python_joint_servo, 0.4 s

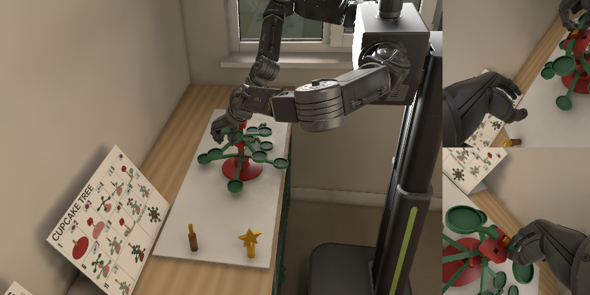R joints 104 15 -124 109 53 -69 105, 506 -24 257, 1 -12 -99, 100 1 1, 7, tips 13 29 104, 20 49 105, 6 48 105, -9 36 47, -18 35 42. L joints 110 62 -125 119 59 -42 53, 505 219 294, 0 0 -100, -94 34 0, 28, tips 13 -19 104, 19 -59 106, 5 -59 105, -8 -33 56, -18 -33 50. Torso joints 912. Base. Camera 249 1221 991, 22 -79 -57, -97 -21 -8
right.servo_j([1.810, 0.256, -2.157, 1.894, 0.925, -1.206, 1.838])
right.gripper.move(0.007)
right.move_thumb(0.013, 0.029, 0.104)
right.move_index(0.020, 0.049, 0.105)
right.move_middle(0.006, 0.048, 0.105)
right.move_ring(-0.009, 0.036, 0.047)
right.move_little(-0.018, 0.035, 0.042)
left.servo_j([1.915, 1.078, -2.188, 2.080, 1.025, -0.740, 0.919])
left.gripper.move(0.028)
left.move_thumb(0.013, -0.019, 0.104)
left.move_index(0.019, -0.059, 0.106)
left.move_middle(0.005, -0.059, 0.105)
left.move_ring(-0.008, -0.033, 0.056)
left.move_little(-0.018, -0.033, 0.050)
torso.move(0.912)
base.move(0.000, 0.000, 0.000)

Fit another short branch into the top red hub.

right.servo_j([1.799, 0.261, -2.160, 1.893, 0.906, -1.193, 1.841])
right.gripper.move(0.000)
right.move_thumb(0.015, 0.044, 0.099)
right.move_index(0.019, 0.041, 0.102)
right.move_middle(0.005, 0.040, 0.101)
left.gripper.move(0.027)
left.move_middle(0.005, -0.058, 0.105)
